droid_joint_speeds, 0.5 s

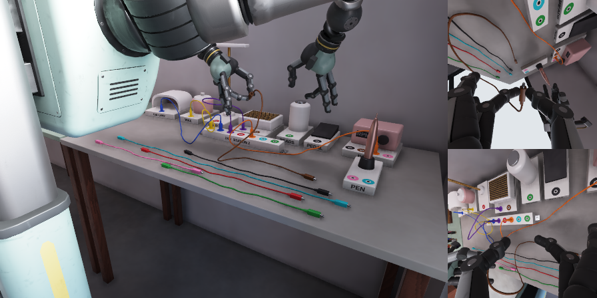R joints 122 64 -120 107 -51 20 -125, 584 -257 1015, 31 46 -83, 0 -88 -48, 40, tips 0 -30 145, 23 102 129, 0 28 146, -23 103 129. L joints 93 30 -96 104 -36 13 -41, 514 -115 995, 0 -76 -65, 85 -34 41, 7, tips 0 14 144, 23 -78 145, 0 -10 146, -23 -84 143. Torso joints 691. Base. Camera -255 -529 1180, 77 50 -39, 54 -84 -1

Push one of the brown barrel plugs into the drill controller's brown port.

[0.00, 0.00, 0.00, 0.01, 0.00, 0.00, 0.00, 0.68, 0.000, 0.000, 0.000, 0.000, 0.000, 0.000, 0.000, 0.000, 0.000, 0.000, 0.000, 0.000, -0.23, -0.46, -0.02, -0.80, 0.37, 0.27, -0.42, 1.00, 0.000, 0.000, 0.000, 0.000, 0.000, 0.000, 0.000, 0.000, 0.000, 0.000, 0.000, 0.000, 0.000, 0.000, 0.000, 0.000]
